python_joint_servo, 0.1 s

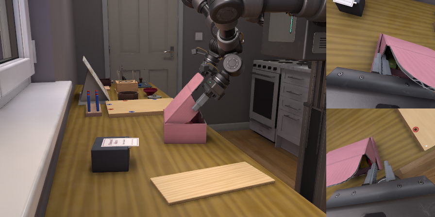R joints 106 0 -130 133 -71 -32 51, 444 -137 980, 47 -7 -88, -18 -98 -2, 22. L joints 93 3 -127 122 -75 -54 31, 495 98 941, 65 -7 -76, -7 -100 3, 2. Torso joints 815. Camera 741 1196 1206, -11 -97 -23, -99 11 0
right.servo_j([1.858, 0.003, -2.263, 2.321, -1.233, -0.567, 0.898])
right.gripper.move(0.022)
left.servo_j([1.628, 0.053, -2.224, 2.133, -1.301, -0.940, 0.548])
left.gripper.move(0.002)
torso.move(0.815)

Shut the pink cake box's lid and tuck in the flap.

right.servo_j([1.944, 0.117, -2.207, 2.309, -1.197, -0.474, 1.054])
left.servo_j([1.627, 0.053, -2.228, 2.138, -1.305, -0.952, 0.559])
left.gripper.move(0.001)
